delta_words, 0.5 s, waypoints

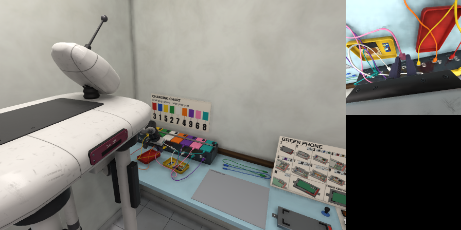R -77 645 1091, 22 91 36, -86 0 51, 15. Base. Camera 752, 1 34 94, 100 -2 0

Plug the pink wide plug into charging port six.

R right 28 down 43 away 46 tipaway 12 tipright 7 close 15 B500500500
